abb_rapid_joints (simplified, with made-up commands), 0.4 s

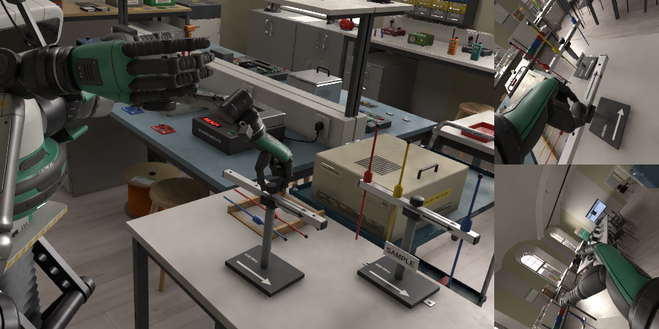R joints 62 40 -7 137 25 -85 123, 441 -199 682, 76 63 15, 62 -77 10, 96, tips 15 -12 123, 21 106 124, 4 106 125, -13 107 122, -28 104 102. L joints 71 62 -62 109 53 -81 57, 531 276 256, -1 0 -100, -97 -24 1, 15, tips 16 -25 124, 15 -66 125, 7 -44 69, -10 -42 62, -21 -40 56. Torso joints 331. Base. Camera 631 -828 822, -14 90 -42, 98 18 7
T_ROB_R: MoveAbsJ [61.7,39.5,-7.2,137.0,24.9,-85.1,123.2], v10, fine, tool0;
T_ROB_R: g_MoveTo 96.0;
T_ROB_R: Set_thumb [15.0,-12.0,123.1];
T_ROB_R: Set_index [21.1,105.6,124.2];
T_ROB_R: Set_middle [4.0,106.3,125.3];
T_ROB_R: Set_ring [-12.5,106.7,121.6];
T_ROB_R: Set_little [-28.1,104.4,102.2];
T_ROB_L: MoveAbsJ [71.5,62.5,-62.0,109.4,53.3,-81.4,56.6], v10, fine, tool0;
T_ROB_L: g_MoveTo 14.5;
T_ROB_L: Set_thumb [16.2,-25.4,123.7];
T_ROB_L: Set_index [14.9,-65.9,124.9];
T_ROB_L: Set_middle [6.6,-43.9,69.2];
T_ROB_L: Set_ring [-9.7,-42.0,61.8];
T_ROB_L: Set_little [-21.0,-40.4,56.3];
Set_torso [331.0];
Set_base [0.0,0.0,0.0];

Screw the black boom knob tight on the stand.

T_ROB_R: MoveAbsJ [61.7,39.5,-7.3,137.0,24.8,-85.1,123.2], v10, fine, tool0;
T_ROB_L: g_MoveTo 0.0;
T_ROB_L: Set_thumb [10.7,-43.9,120.0];
T_ROB_L: Set_index [21.2,-48.2,119.7];
T_ROB_L: Set_middle [6.6,-43.9,69.3];
T_ROB_L: Set_ring [-9.8,-42.0,61.7];
T_ROB_L: Set_little [-20.6,-40.4,56.5];
